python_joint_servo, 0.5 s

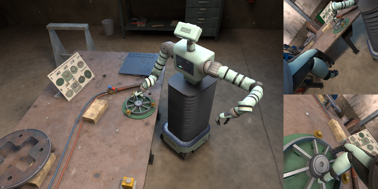R joints 28 14 -25 114 40 -141 112, 472 -171 82, -1 -4 -100, 83 -56 1, 81, tips 12 -7 104, 20 84 106, 5 89 105. L joints -33 74 51 102 145 -99 -26, 299 519 242, 0 0 -100, -64 77 0, 19, tips 13 -24 104, 18 -56 106, 3 -55 105. Torso joints 230. Base. Camera 1231 957 1361, -43 -61 -67, -78 63 -7
right.servo_j([0.490, 0.241, -0.431, 1.986, 0.697, -2.466, 1.963])
right.gripper.move(0.081)
right.move_thumb(0.012, -0.007, 0.104)
right.move_index(0.020, 0.084, 0.106)
right.move_middle(0.005, 0.089, 0.105)
left.servo_j([-0.576, 1.298, 0.893, 1.783, 2.536, -1.727, -0.460])
left.gripper.move(0.019)
left.move_thumb(0.013, -0.024, 0.104)
left.move_index(0.018, -0.056, 0.106)
left.move_middle(0.003, -0.055, 0.105)
torso.move(0.230)
base.move(0.000, 0.000, 0.000)

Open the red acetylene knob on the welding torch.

right.servo_j([0.550, 0.067, -0.274, 2.063, 0.755, -2.743, 1.920])
right.move_thumb(0.012, -0.010, 0.103)
right.move_index(0.020, 0.089, 0.105)
right.move_middle(0.006, 0.090, 0.105)
left.servo_j([-0.576, 1.298, 0.892, 1.785, 2.535, -1.726, -0.459])
left.move_middle(0.004, -0.055, 0.105)
